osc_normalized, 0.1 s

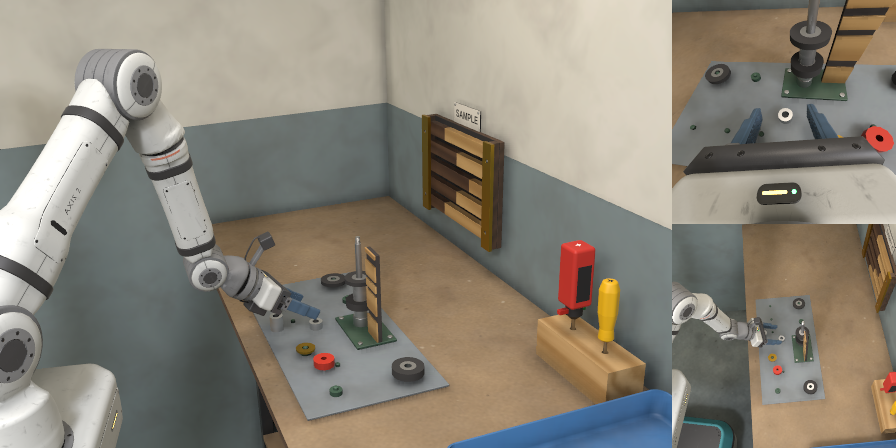R 478 431 881, 76 30 -58, 36 -93 0, 65. Base. Camera 424 -828 1520, 9 93 -35, 99 -12 -5

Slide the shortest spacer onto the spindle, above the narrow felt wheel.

[0.032, 0.017, -0.037, 0.000, 0.000, 0.000, 0.28, 0.000, 0.000, 0.000]
